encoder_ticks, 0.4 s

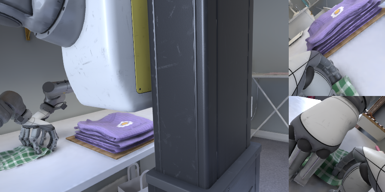R joints 62 25 -67 69 97 -51 -48, 684 14 211, 0 6 -100, 2 100 6, 31, tips 15 27 134, 25 73 135, 7 74 135, -11 75 131. L joints 92 30 -136 91 33 13 49, 587 15 210, 0 3 -100, 1 100 3, 31, tips 15 -27 134, 25 -74 135, 6 -74 135, -12 -75 131. Torso joints 705. Base. Camera -276 350 539, 66 -73 -16, -75 -66 -5
2753,2338,1282,2834,3149,1473,1501,31,15,27,134,25,73,135,7,74,135,-11,75,131,3097,2393,504,3082,2420,2197,2608,31,15,-27,134,25,-74,135,6,-74,135,-12,-75,131,705,0,0,2048

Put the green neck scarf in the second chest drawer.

2753,2336,1280,2831,3148,1472,1500,23,16,31,134,25,69,135,6,70,135,-11,70,131,3087,2398,510,3077,2419,2202,2601,22,16,-33,134,25,-69,135,6,-71,135,-12,-70,131,705,0,0,2048
